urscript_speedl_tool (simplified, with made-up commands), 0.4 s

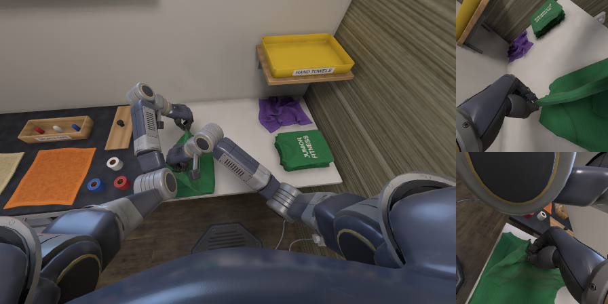R -180 585 260, -6 100 -1, -100 -6 7, 0, tips 16 41 125, 21 52 126, 4 48 125, -13 47 122, -27 49 109. L -189 587 463, -7 100 5, -93 -5 -36, 0, tips 15 -38 125, 22 -52 126, 4 -49 126, -12 -47 121, -27 -49 109. Base. Head -6 60. Camera 1536, 0 87 50, 100 0 0

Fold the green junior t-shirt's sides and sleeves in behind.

right: speedl(in_tool([-0.016, -0.119, -0.064, -0.10, 0.02, 0.00]), a=5)
right: rq_move(255)
right: set_thumb([0.000, 0.000, 0.000])
right: set_index([0.000, 0.000, 0.000])
right: set_middle([0.000, 0.000, 0.000])
right: set_ring([0.000, 0.000, 0.000])
right: set_little([0.000, 0.000, 0.000])
left: speedl(in_tool([0.028, -0.112, -0.066, -0.08, -0.13, 0.02]), a=5)
left: rq_move(255)
left: set_thumb([0.000, 0.000, 0.000])
left: set_index([0.000, 0.000, 0.000])
left: set_middle([0.000, 0.000, 0.000])
left: set_ring([0.000, 0.000, 0.000])
left: set_little([0.000, 0.000, 0.000])
set_base([0.000, 0.000, 0.000])
set_head([0.00, 0.00])
